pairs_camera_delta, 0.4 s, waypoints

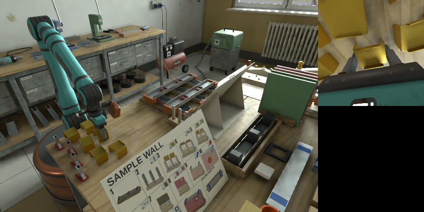R -294 137 994, 4 84 54, -62 -40 67, 66. Base. Camera 664, -4 -84 -53

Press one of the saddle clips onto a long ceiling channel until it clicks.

position x=+19 y=-57 z=-8 grip=-10
